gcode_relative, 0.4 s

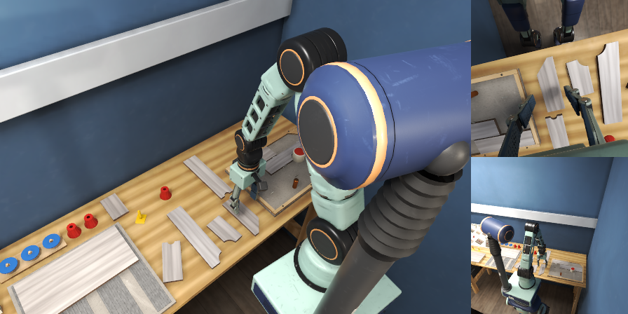R 361 -5 78, 0 -1 -100, -17 99 -1, 72. Base. Camera -151 418 975, 56 -41 -72, -56 -83 4

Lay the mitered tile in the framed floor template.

G91 G1 X-0.6 Y1.1 Z-5.9 A0.1 B-0.2 C-0.4 S72.2
